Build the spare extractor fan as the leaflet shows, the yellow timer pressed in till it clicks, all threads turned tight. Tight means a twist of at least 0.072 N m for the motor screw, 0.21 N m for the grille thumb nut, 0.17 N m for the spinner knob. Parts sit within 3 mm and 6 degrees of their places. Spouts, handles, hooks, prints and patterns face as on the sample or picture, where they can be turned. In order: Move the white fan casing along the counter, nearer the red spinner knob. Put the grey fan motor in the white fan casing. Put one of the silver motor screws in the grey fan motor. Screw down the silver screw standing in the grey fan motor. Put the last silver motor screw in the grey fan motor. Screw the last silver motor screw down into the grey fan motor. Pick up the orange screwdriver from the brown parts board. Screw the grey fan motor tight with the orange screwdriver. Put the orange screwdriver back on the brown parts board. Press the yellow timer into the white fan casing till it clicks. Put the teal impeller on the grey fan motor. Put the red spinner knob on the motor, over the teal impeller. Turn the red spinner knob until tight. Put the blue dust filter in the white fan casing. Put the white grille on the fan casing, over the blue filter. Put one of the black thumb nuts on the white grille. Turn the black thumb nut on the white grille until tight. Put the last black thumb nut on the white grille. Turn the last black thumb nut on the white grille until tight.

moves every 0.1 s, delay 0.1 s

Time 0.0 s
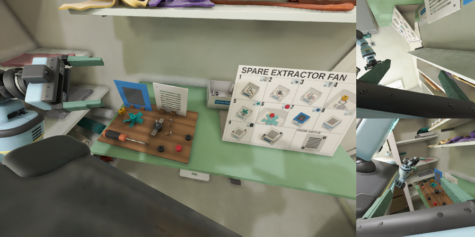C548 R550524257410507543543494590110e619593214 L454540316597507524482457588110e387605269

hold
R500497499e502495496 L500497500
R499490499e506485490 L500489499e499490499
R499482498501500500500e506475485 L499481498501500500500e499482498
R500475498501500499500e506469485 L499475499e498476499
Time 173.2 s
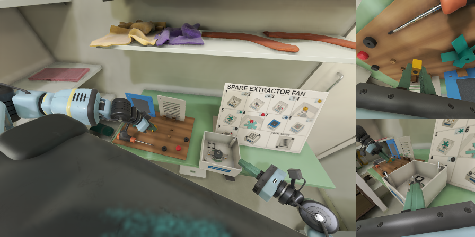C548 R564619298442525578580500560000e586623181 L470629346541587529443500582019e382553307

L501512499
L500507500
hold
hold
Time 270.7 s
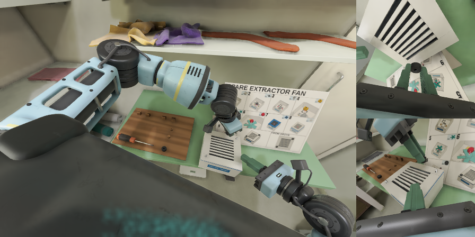C548 R563610298454537581587500549000e586623185 L561607326540591513468500595022e466538329

hold
hold
hold
hold
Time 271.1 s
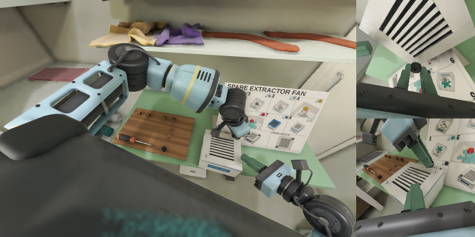C548 R564610298454537581587500549000e587623185 L563608325540591513468500595022e469539329

hold
R500502500 L505501501
R499505501 L509502502501500500500
R499509502 L512505502502500500500
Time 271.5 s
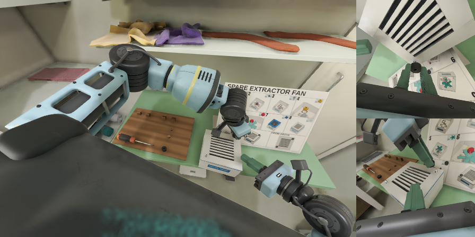C548 R563611299454538581587500549000e586624185 L565608326540591514468500595022e470540328

R499512502 L512507501
R499511501 L507508501501500500500
R499509501 L502509500
R499507501 L500508500
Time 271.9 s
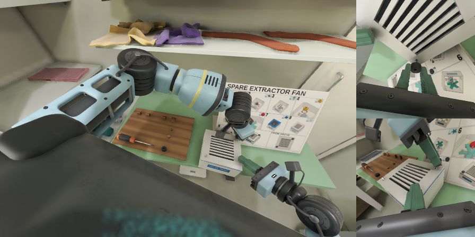C548 R563616299454537581587500549000e585624183 L568612326540590515468498595022e474542327

R499505500 L500507500
R500503500 L500507500
R501503500 L500508500
hold
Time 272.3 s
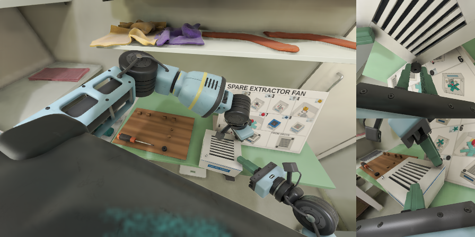C548 R563617299454537581587500549000e584624183 L569614326540590515468498595022e474543327

hold
hold
L500501501500500500518
hold
hold
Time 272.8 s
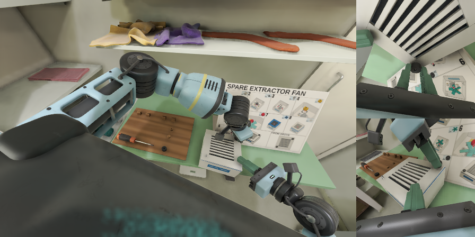C548 R563617299454537581587500549000e585624183 L568614326540590515468498595034e474544327

hold
L500499500500500501500
L500500500499500503500
L500500500498500507500
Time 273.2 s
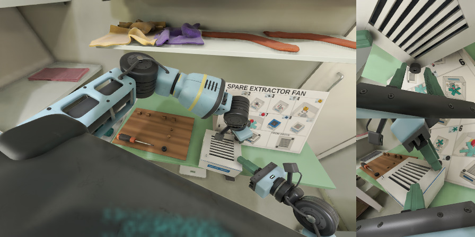C548 R563617299454537581587500549000e585624183 L568614326539591515468498595040e475543327

L500501500497500511500
L501501500496500514500
L501501500495500515500
L500501499495500515500
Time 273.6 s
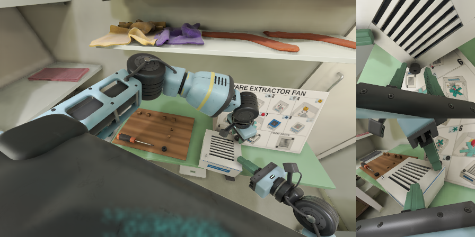C548 R563617299454537581587500549000e584624183 L569615326520598509468498595040e483544322

L500501499495500515500
L500500500496500512500
L500499500498500508500
L500500500499493505500e510498492
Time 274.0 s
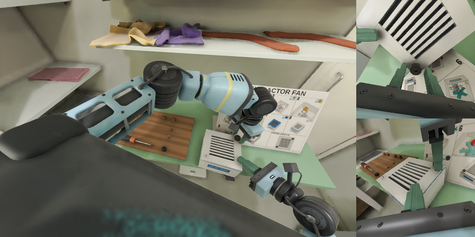C548 R563617299454537581587500549000e584624183 L568615326503600503468498595040e493546316

L500500500499480502500
L500500501500467500500
L500500501500456499500e500497499
L500500500500451500500
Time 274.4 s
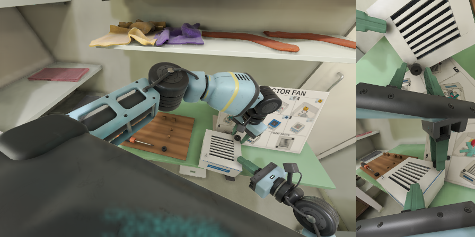C548 R563616299454537581587500549000e584624183 L568615326501600502436499577040e494545315

L501500500501449500500
L500502500500448500500e501497500
L500500501500448500500
L500499500500449500500
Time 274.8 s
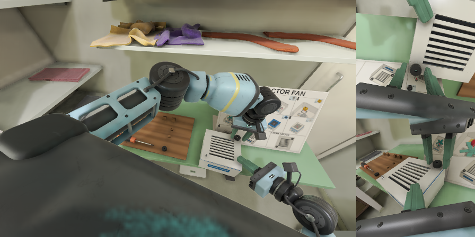C548 R563617300454537581587500549000e585624183 L569615326500600502400500499040e495544315

L500500500500449500500e501494499
L500500501501448500500
L501500500501449500500
L501500499500449499500e501495499
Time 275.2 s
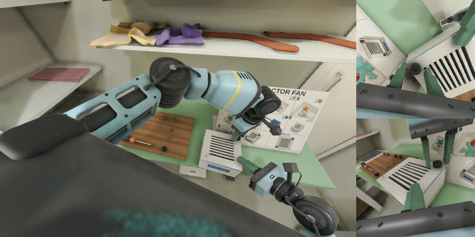C548 R563617299454537581587500549000e584624183 L569615326500600503430502429040e495542315

L500501500500448499500
L500500500500448500500
L500500500500449500500e502495497
L500500501500449500500
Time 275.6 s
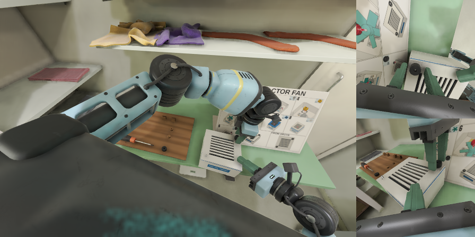C548 R563617299454537581587500549000e585624183 L569615326501600502491502400040e496540314

L500500501500449500500e502494497
L499501500500449500500
L500500500500448499500
L501500500500448499500
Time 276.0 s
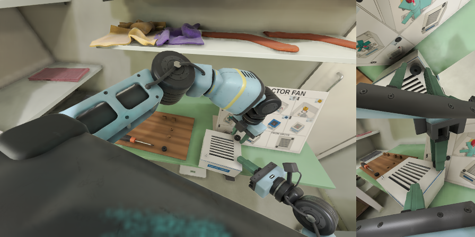C548 R563617300454537581587500549000e585624183 L568615326500600503564502423040e496538313

L500500500500449500500
L500500500500449500500
L500500500500449500500e499502501
L500500500500448500500
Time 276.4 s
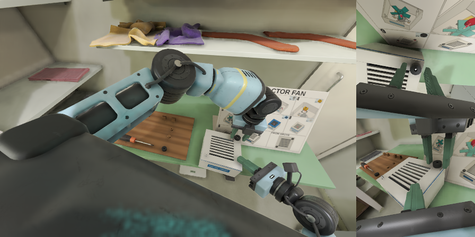C548 R563617300454537581587500549000e585624183 L569615326500600502600500491040e496538313

L500501501500448500500
L501500501501449499500
L500500500501449499500e499501502
L500500500500453500500
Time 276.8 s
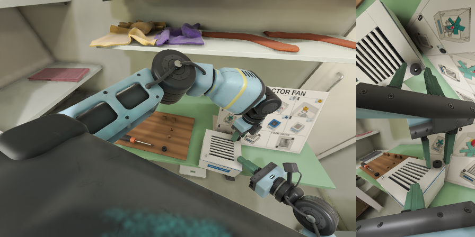C548 R563617300454537581587500549000e584624183 L569615326501600503570498571040e496538313

L500501500500461500500
L501500500500474500500
L500500500500489500500
hold
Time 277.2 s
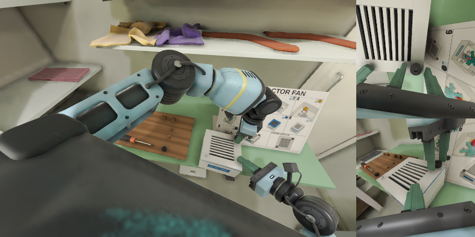C548 R563617300454537581587500549000e584624183 L569615326500600502537498593040e497538313

hold
hold
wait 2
L501501501500500500476
hold
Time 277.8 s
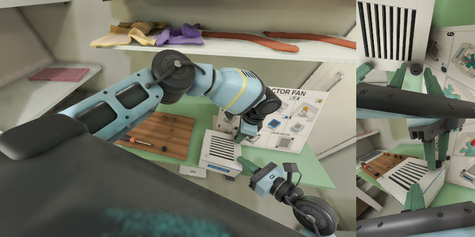C548 R563617300454537581587500549000e585624183 L569615326500600503536498593040e497538313

hold
hold
L500500500500502500500
L500500500500513500500
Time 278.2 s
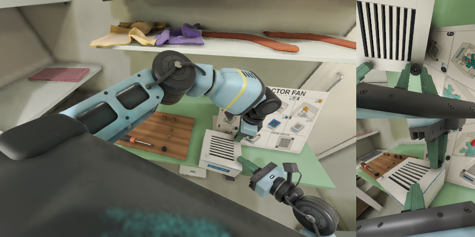C548 R563617300454537581587500549000e585624183 L569615326500600503538498593023e497538313

L500500500500526500500e499500501
L500500500500538500490
L500500500500546500500
L500500500500549500500e499504502
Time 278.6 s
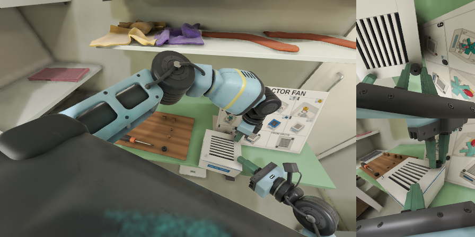C548 R563617299454537581587500549000e584624183 L569615326501600503574498568023e496540314

L500500500500550501500
L500500500500551501500
L501499500499551500500e499503501
L501499500499550501500
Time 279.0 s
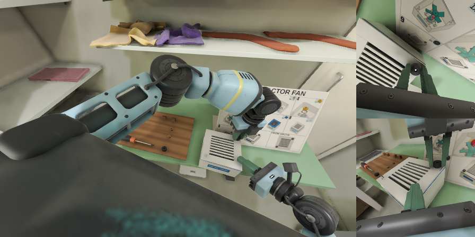C548 R563617300454537581587500549000e585624183 L569615326501600503600499497023e495542315

L501499500500550501500
L500499500500551501500e499503501
L499499501500551501500
L500499501500550501500
